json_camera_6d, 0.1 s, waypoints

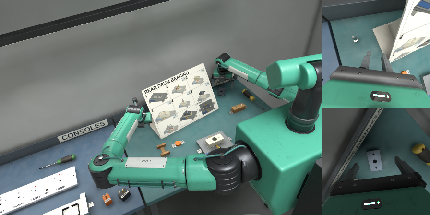R 404 -143 1637, 17 66 73, 93 13 -34, 110. L -90 87 1380, 16 30 94, 98 -11 -14, 32. Base. Camera 1074, -12 -74 -66
{"right": {"position": [0.404, -0.143, 1.637], "rotation": [0.317, -0.742, 0.591, 0.933, 0.130, -0.337], "gripper": 0.110}, "left": {"position": [-0.090, 0.087, 1.380], "rotation": [-0.061, -0.949, 0.309, 0.985, -0.108, -0.138], "gripper": 0.032}, "base": [0.000, 0.000, 0.000]}

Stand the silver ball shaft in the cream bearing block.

{"right": {"position": [0.404, -0.142, 1.637], "rotation": [0.314, -0.746, 0.588, 0.933, 0.129, -0.335], "gripper": 0.110}, "left": {"position": [-0.126, 0.085, 1.392], "rotation": [-0.030, -0.969, 0.247, 0.984, -0.072, -0.165], "gripper": 0.032}, "base": [0.000, 0.000, 0.000]}
